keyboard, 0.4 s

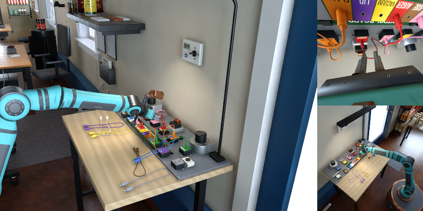R -8 686 1483, 52 60 61, -75 0 66, 21. Camera 802, 1 38 93, 100 -2 0

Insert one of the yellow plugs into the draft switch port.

> a67 r11 k11 e8 j12
